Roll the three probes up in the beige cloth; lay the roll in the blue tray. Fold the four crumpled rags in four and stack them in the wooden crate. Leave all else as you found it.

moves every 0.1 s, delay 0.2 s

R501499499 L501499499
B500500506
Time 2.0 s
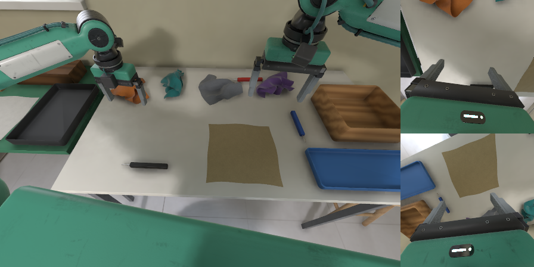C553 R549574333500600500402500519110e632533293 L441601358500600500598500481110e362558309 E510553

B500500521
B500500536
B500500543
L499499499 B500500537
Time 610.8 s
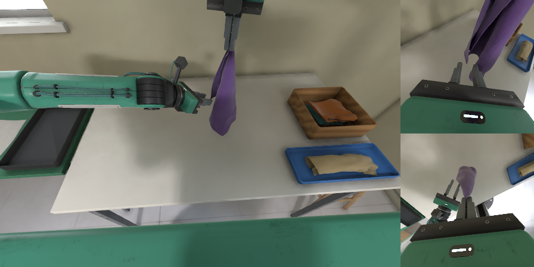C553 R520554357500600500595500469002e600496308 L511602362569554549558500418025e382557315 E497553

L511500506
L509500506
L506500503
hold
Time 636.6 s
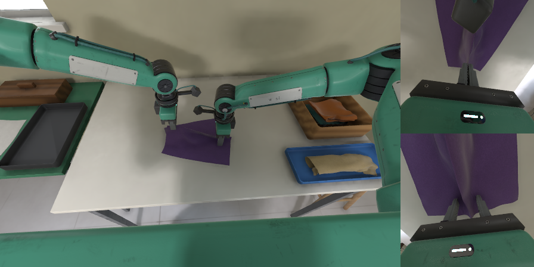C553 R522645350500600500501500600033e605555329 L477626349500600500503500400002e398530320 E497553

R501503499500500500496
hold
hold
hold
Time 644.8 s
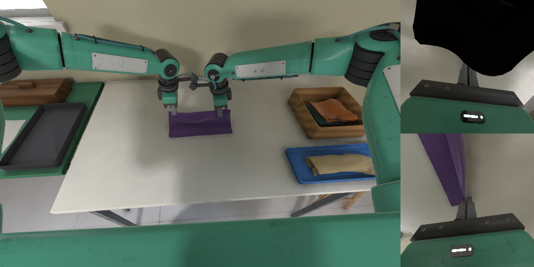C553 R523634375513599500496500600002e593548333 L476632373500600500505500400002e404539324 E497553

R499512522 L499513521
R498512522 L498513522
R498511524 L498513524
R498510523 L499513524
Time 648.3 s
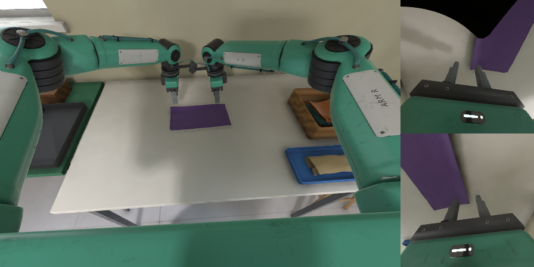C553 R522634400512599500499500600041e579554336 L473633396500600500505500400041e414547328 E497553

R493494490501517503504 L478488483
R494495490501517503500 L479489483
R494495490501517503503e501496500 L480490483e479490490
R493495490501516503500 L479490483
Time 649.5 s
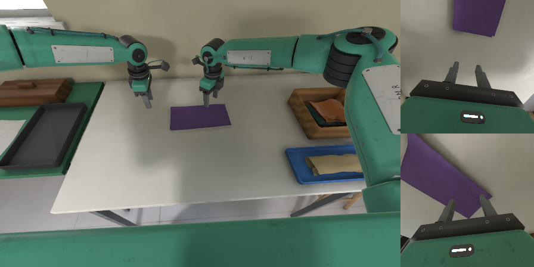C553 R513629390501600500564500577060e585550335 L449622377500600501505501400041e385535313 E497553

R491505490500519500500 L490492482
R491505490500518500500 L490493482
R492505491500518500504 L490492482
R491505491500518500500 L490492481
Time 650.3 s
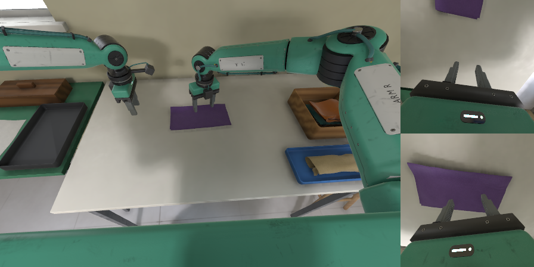C553 R505634382500600500595500530067e581550336 L440616361500600501505501400041e372531302 E497553

R492504492500517500503 L490492483e489496487
R495502494500511500500 L495495489e494498493
R499500497
L501499499
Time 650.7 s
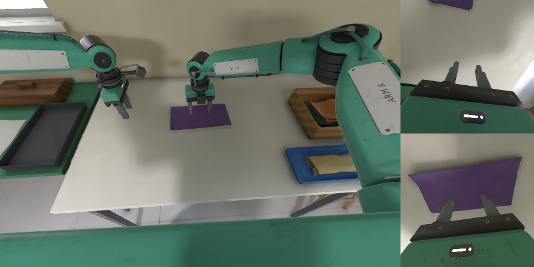C553 R501636379500600500600500508070e578549337 L436613355500600501505501400041e367530297 E497553

hold
hold
hold
hold
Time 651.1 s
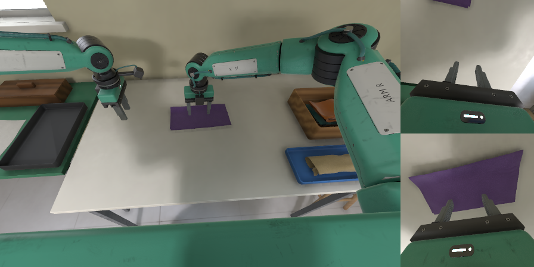C553 R501636379500600500600500508070e578549337 L435613355500600500505500400041e367530296 E497553

hold
R502499499 L502498499
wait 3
R501506502500499500500
R501514504500498500500
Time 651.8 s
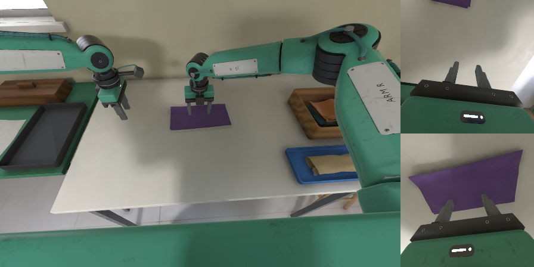C553 R502636379500600500600500508070e578549337 L436613355500600500505500400041e367530296 E497553

R501518505500497500500
R501518505500497500500
R501515503
R501513500
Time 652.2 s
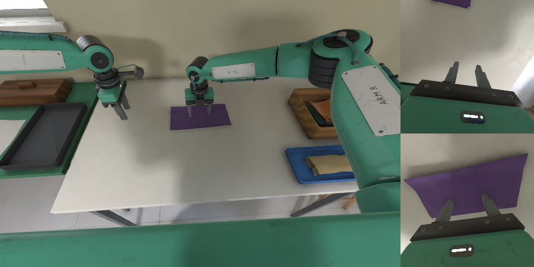C553 R502642381500600500599500511070e576554337 L436613355500600500505500400041e367530296 E497553

R501507499
R501505499501500501490
R501505499500500501490
hold
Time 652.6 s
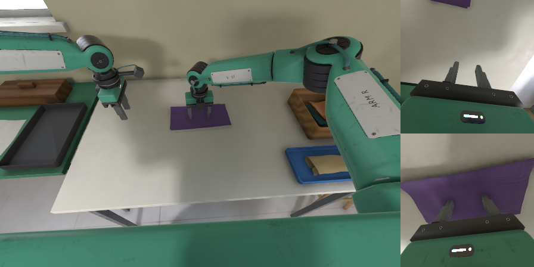C553 R502645382500600500599499512070e576556338 L436613355500600500505500400041e367530297 E497553

hold
R500505498500499500494
hold
R501505498499500501492
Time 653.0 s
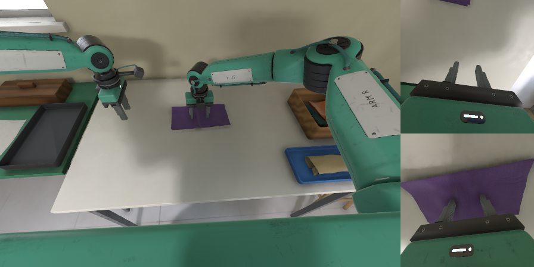C553 R502645382500600500599500512055e576556338 L436613355500600500505500400041e367530297 E497553

hold
R501505498500500500494
R501505498500500500500
R501505498499500501492
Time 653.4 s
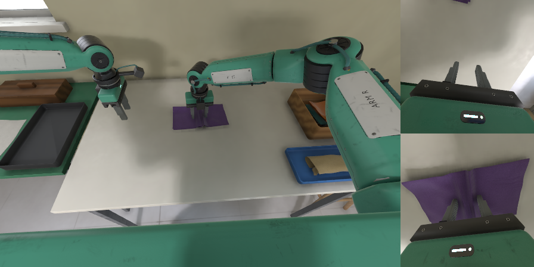C553 R502645382500600500599500512042e576556338 L436613355500600500505500400041e367530297 E497553

hold
R501505498500500500493
hold
R501505498500500500492
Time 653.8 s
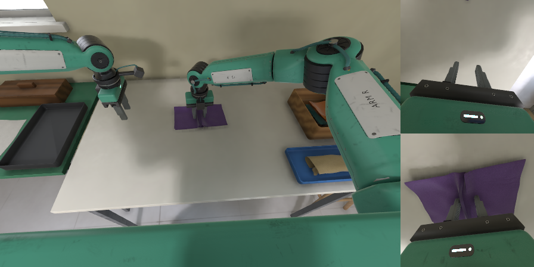C553 R502645382500600500599500512028e576556338 L436613355500600500505500400041e367530297 E497553

hold
R501505498499500501492
hold
R500504498500500500493
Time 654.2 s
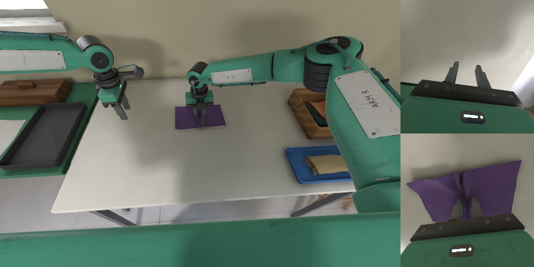C553 R502645382500600500599500512014e576556338 L436613355500600500505500400041e367530297 E497553

R500504498500500500493
R500502498
R501500498
R501498498
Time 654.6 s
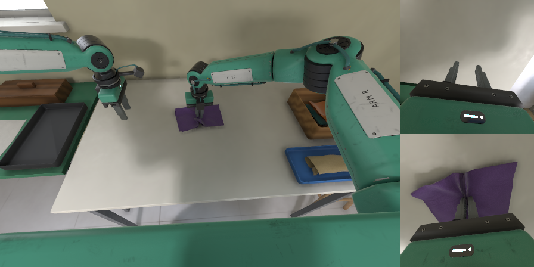C553 R502645382500600501599500512006e576556338 L436613355500600500505500400041e367530297 E497553

hold
hold
hold
hold
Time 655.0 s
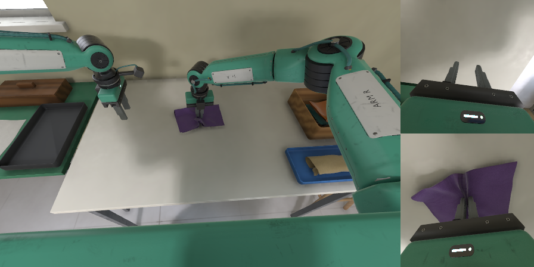C553 R502645382500600500599500512006e577555337 L436613355500600500505500400041e367529296 E497553

hold
R500502499
R500505499500500500509
hold
R501504499
hold
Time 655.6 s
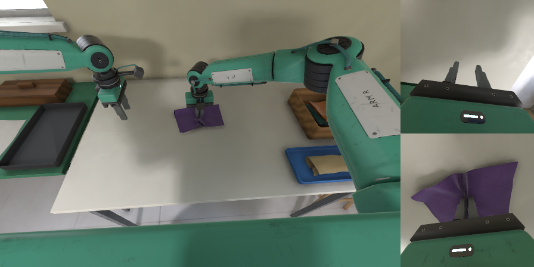C553 R502645382500600500599500512015e576556338 L436613355500600500505500400041e367530297 E497553

hold
hold
R502504499500500500509
hold
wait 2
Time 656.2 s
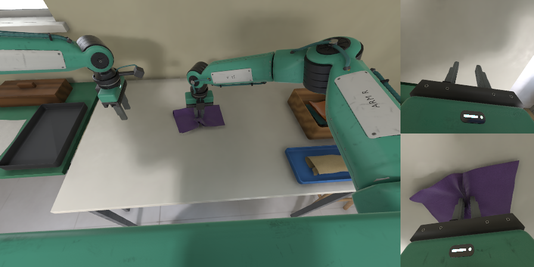C553 R502645382500600500599500512024e576556338 L436613355500600500505500400041e367530297 E497553

R502504499500500500508
hold
R501504499500500500510
hold
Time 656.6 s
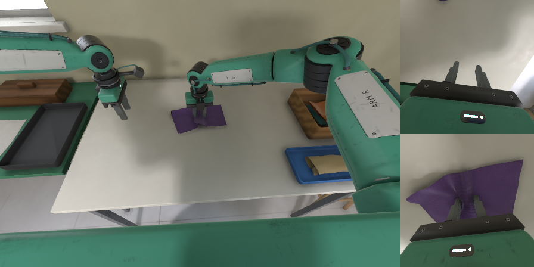C553 R502645382500600501599500512031e576556338 L436613355500600500505500400041e367530297 E497553

R502504498499500500509
hold
R502504499500500500509
hold
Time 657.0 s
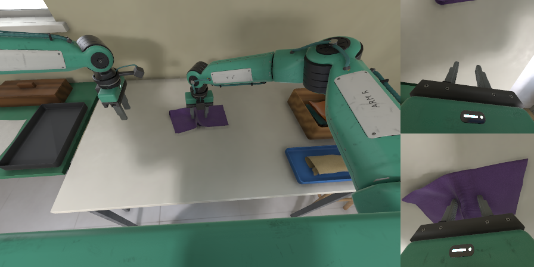C553 R502645382500600500599500512058e576556338 L436613355500600500505500400041e368530297 E497553

R502504499500500500509
hold
R502504498500500500509
hold
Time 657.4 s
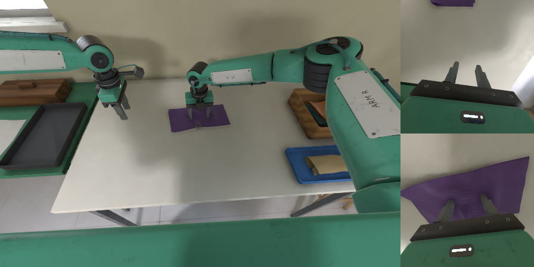C553 R502645382500600500599499512066e576556338 L436613355500600500505500400041e367530297 E497553

R502503499
R502495499
R502488499
R501488499 L501499499
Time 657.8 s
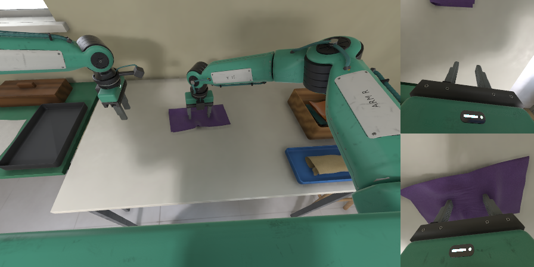C553 R502644382501600500599499512075e576555337 L436613355500600500505500400041e367530296 E497553

hold
hold
hold
hold
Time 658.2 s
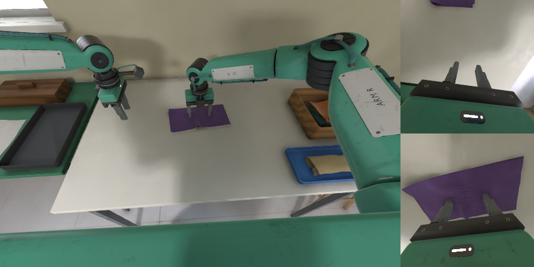C553 R502642382501600500599499512075e577554337 L436613355500600500505500400041e367530296 E497553

hold
R500501497500498501491
R499502495500495501482
R498503495500494500500
R498503495500495500500
R499507496
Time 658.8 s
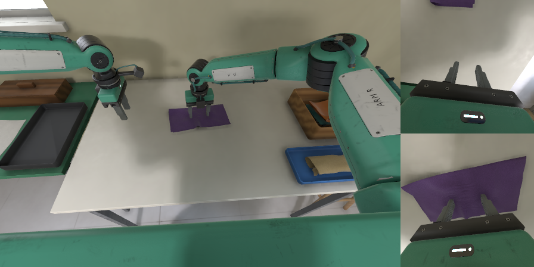C553 R501642381500600500599500516057e577554337 L436613355500600500505500400041e367530296 E497553

R501510498500499500500
R501507499
hold
R501504499
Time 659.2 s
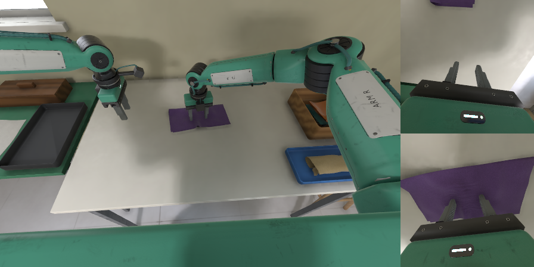C553 R501645380500600500598500520057e576556338 L436613355500600500505500400041e367530297 E497553

R501504499500500500494
hold
hold
hold
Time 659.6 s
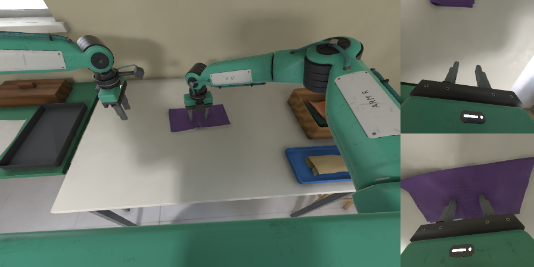C553 R501645380501600500598499520052e576556338 L436613355500600500505500400041e367530297 E497553

R502504499500500501495
hold
hold
hold
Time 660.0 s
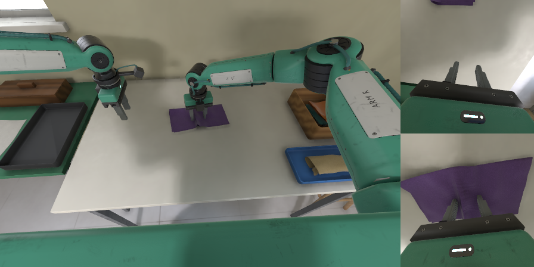C553 R501645380500600501598500520047e576556338 L436613355500600500505500400041e367530297 E497553

R501504499499500500496
hold
hold
hold
R501504499500500500494
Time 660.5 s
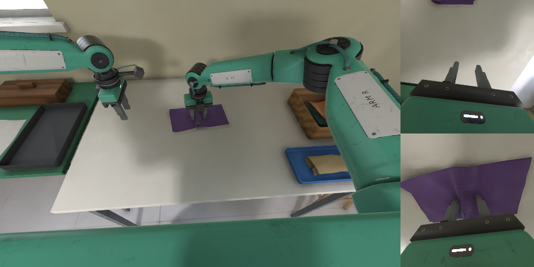C553 R501645380500600500598500520043e576556338 L436613355500600500505500400041e367530297 E497553

hold
hold
hold
R501504499500500501496
hold
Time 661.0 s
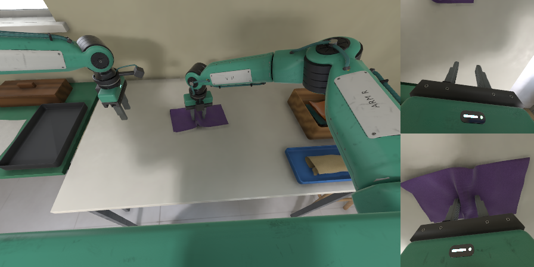C553 R501645380501600500598499520037e576556338 L436613355500600500505500400041e367530297 E497553

hold
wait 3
R501504498500500500492
hold
hold
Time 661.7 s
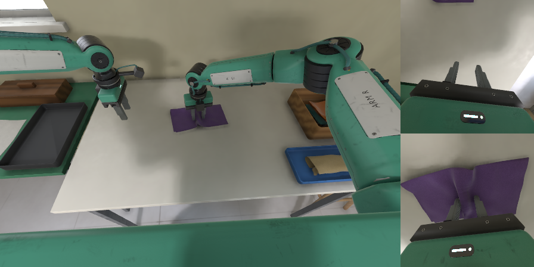C553 R501645380500600500598500520033e576556338 L436613355500600500505500400041e367530297 E497553

hold
R502504499500500500495
hold
hold
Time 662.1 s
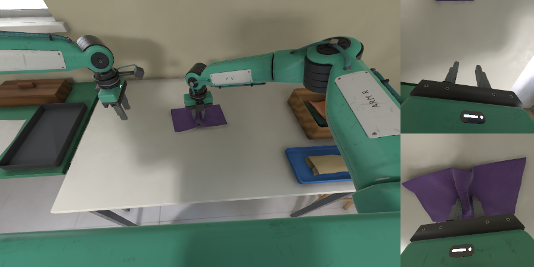C553 R501645380500600501598499520021e576556338 L436613355500600500505500400041e367530297 E497553

hold
R501504499499500500493
hold
hold
hold
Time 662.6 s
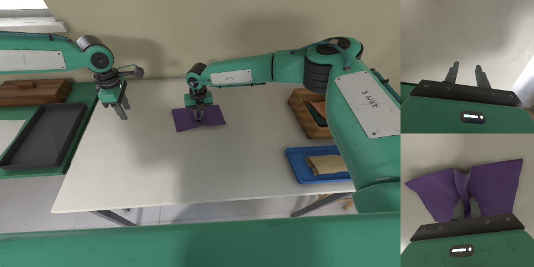C553 R501645380500600500598500520015e576556338 L436613355500600500505500400041e367530297 E497553

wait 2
R501503499500500500492
R501502499500500500492
R501500499500500501493
R501498499500500501494
R501498499500500500494
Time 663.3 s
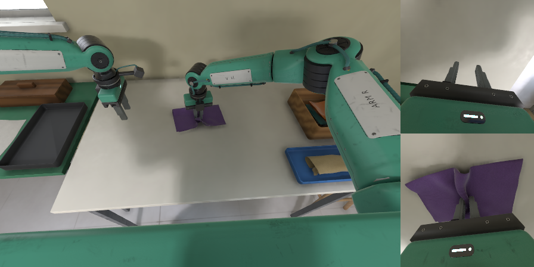C553 R501645380500600500598500520011e576556338 L436613355500600500505500400041e367530297 E497553

R501498499500500500495
R501499499500500500495
R501499499
hold
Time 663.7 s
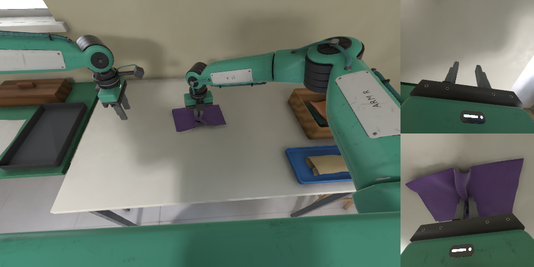C553 R501645380500600500598500520007e576556337 L436613355500600500505500400041e367530296 E497553

hold
R501497499
R501495499
R501494499
R501494499
R501494499
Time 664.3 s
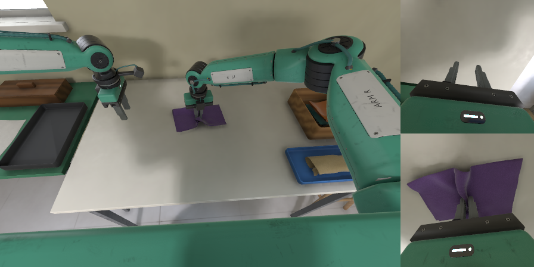C553 R501643380500600500598500520007e577555337 L436613355500600500505500400041e367530296 E497553

R501494499
R501494499
R500494499
R500494499
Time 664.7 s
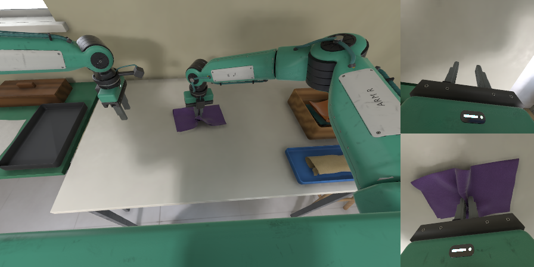C553 R501641380500600500598500520007e577554337 L436613355500600500505500400041e367530296 E497553

R501494499
R501494499
R501494499
hold
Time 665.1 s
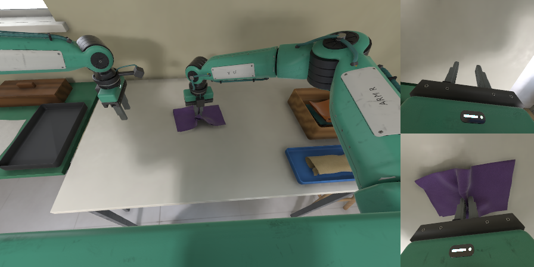C553 R501639380500600500598500520007e577553337 L436613355500600500505500400041e367530296 E497553

hold
hold
hold
hold
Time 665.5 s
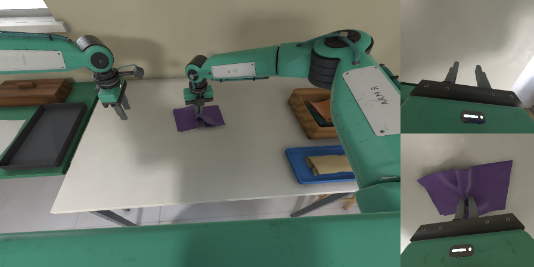C553 R501638380500600500598500520007e577552337 L436613355500600500505500400041e367530296 E497553

hold
R501494499
R501489499
R501487499
R501488499
R501488499
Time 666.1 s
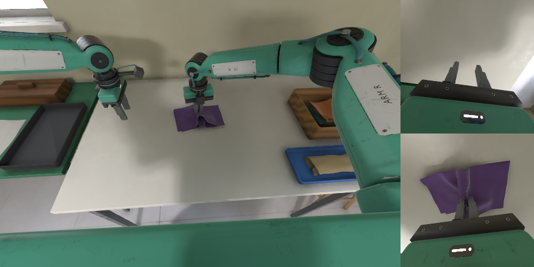C553 R501635380500600500598500520007e578550337 L436613355500600500505500400041e367530296 E497553

R501487499
R501487499
R501486499
R502484499
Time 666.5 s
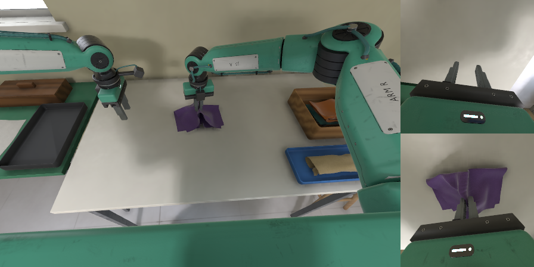C553 R501630380500600500598500520007e579548336 L436613355500600500505500400041e367530296 E497553

R503481498e501487498
R504479498e502488498
R504478498e502489498
R504478498e503491498
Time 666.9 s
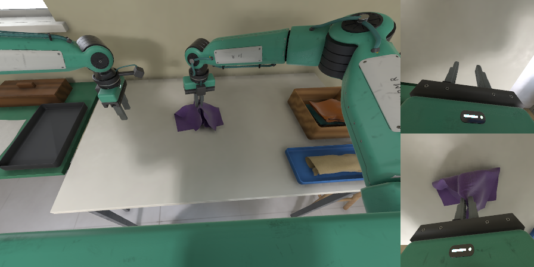C553 R502621379500600500598500520007e580543336 L436613355500600500505500400041e367530297 E497553

R504478498
R504479497
R504480498
R503487498
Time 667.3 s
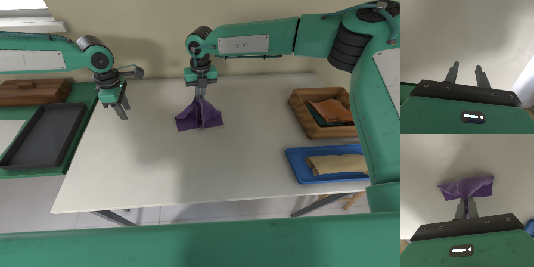C553 R503613379500600500598500520007e582538334 L436613355500600500505500400041e367530297 E497553

hold
hold
hold
hold
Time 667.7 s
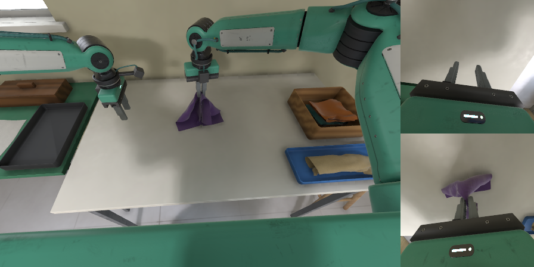C553 R503611379500600500598500520007e583537334 L436613355500600500505500400041e367530297 E497553

hold
hold
hold
hold
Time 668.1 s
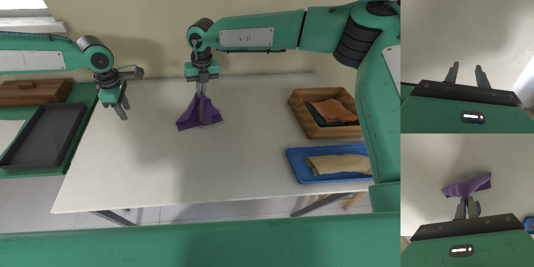C553 R503611379500600500598500520007e583537334 L436613355500600500505500400041e367530297 E497553

hold
hold
hold
hold
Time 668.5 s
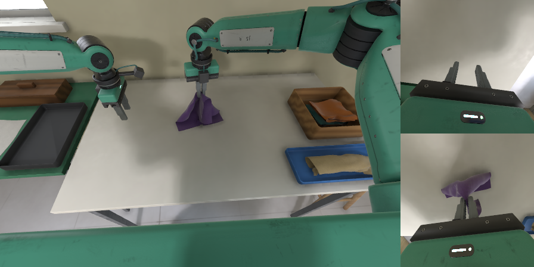C553 R503611379500600500598500520007e583537334 L436613355500600500505500400041e367530297 E497553

R497505513
R494511527
R493515533
R493515532501500500500
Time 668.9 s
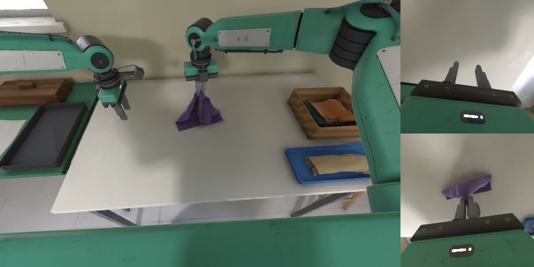C553 R502614386500600499598500520007e579540335 L436613355500600500505500400041e367530297 E497553

R495517525
R497519519
R499521517
R498521517
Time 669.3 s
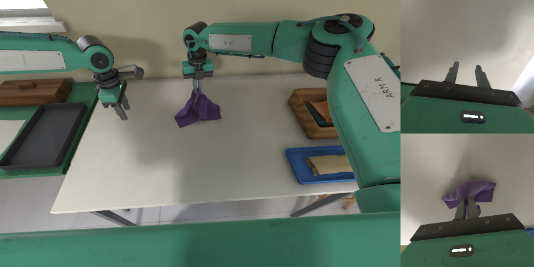C553 R500621396500600499598500520007e570547337 L436613355500600500505500400041e367530296 E497553

R498521516
R498519514501500500513
R500511509
hold
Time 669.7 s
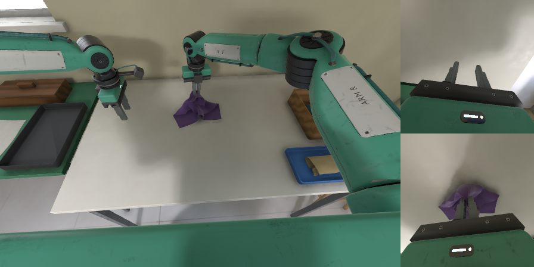C553 R499630403500600500598500520020e563554338 L436613355500600500505500400041e368530296 E497553

hold
R501499499
hold
hold
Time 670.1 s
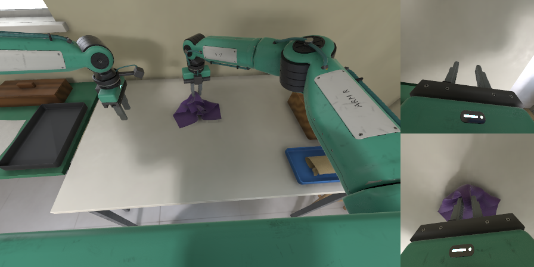C553 R499631404500600500598500520020e562555338 L436613355500600500505500400041e367530296 E497553

hold
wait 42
R501499499500500500520
hold
hold
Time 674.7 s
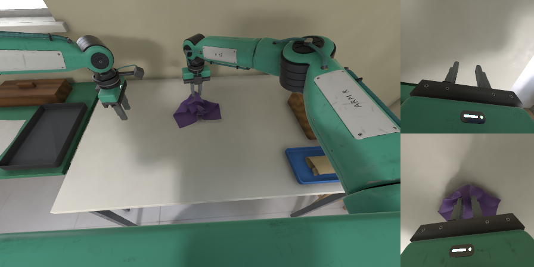C553 R498631404500600500598500520030e562556338 L436613355500600500505500400041e367530296 E497553

hold
R503495497500500500505
R511479492
R519464488
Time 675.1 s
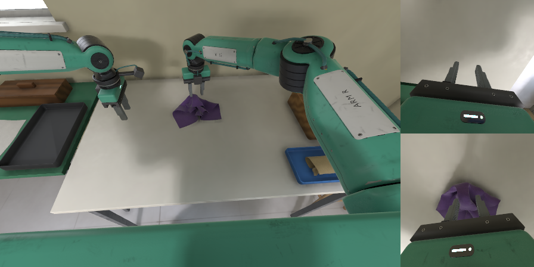C553 R499630404500600500598500520045e562555338 L436613355500600500505500400041e368530296 E497553

R516471490
hold
R500499498
hold
